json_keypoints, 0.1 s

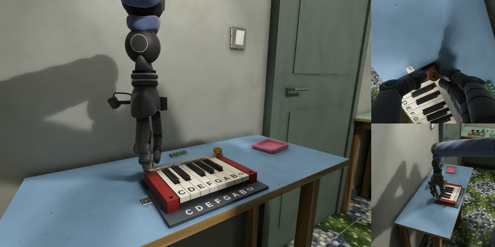R 546 -692 869, 0 0 -100, -35 -94 0, 26, tips 0 -25 176, 15 24 178, -15 24 178. Base. Camera 608 -241 1047, -33 -92 -20, -94 34 -1
{"arm": {"points": [546.2, -691.6, 989.3, 554.6, -670.3, 869.3, 538.3, -713.8, 869.4], "thumb": [0.0, -25.1, 176.2], "index": [15.2, 23.7, 177.8], "middle": [-15.2, 24.0, 177.7]}, "base": [0.0, 0.0, 0.000]}

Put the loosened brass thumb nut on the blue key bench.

{"arm": {"points": [546.8, -690.7, 990.3, 562.9, -675.3, 870.0, 530.6, -709.0, 870.5], "thumb": [0.0, -24.8, 176.2], "index": [15.2, 23.1, 177.7], "middle": [-15.2, 24.3, 177.7]}, "base": [0.1, 0.0, 0.000]}
